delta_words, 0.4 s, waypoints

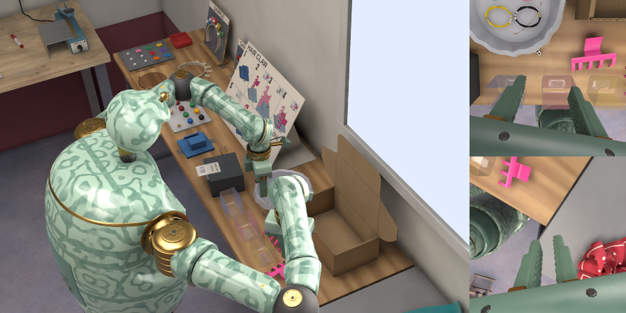R 43 1255 1116, -1 100 0, 93 1 -36, 16. L -23 1331 1453, -1 100 0, 20 0 -98, 54. Base. Camera 1479, -5 64 77, 100 8 0

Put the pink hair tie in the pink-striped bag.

R left 1 down 1 tipaway 0 L right 60 down 30 away 60 cw 29 close 44 B500500500
